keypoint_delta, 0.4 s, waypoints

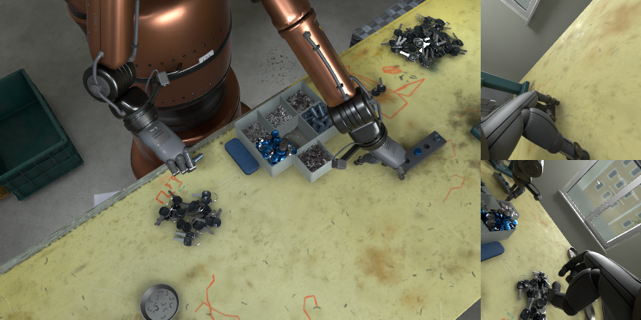R -157 777 409, 11 99 -10, 68 -15 -72, 5, tips 14 27 91, 15 52 92, 5 37 62, -9 34 56. L 254 900 450, -3 99 13, -93 -7 35, 61, tips 13 11 103, 13 -89 104, 5 -36 62, -9 -34 55. Camera 913, -5 88 47, 100 6 0

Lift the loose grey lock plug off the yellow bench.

R500500500497501503503499497t500500500i500500500m500500500r500500500 L500503500504499498496499501t500500501i501501501m500500500r500500500
